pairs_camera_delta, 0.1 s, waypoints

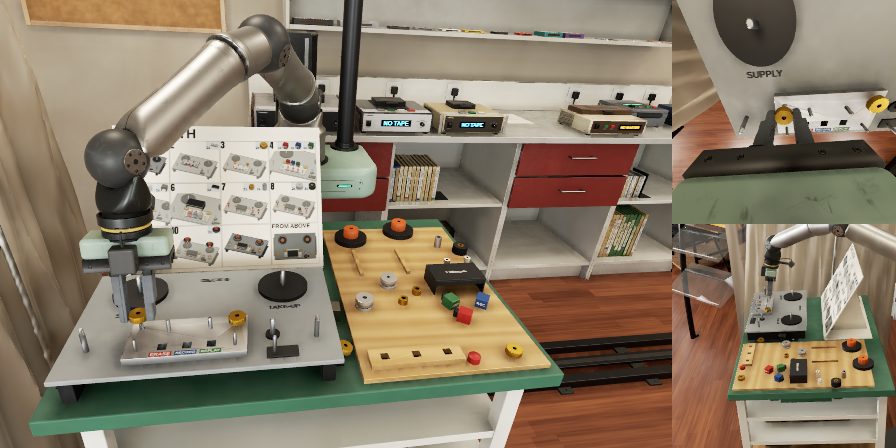R -289 128 637, -2 95 30, 98 -4 20, 24. Base. Camera 509, 5 -89 -45

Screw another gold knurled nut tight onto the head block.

position x=+0 y=+1 z=+0 rotation rx=+0.8 ry=-5.7 rz=-3.1 grip=-10 | base forward=+0 left=+0 turn_left=+0.0
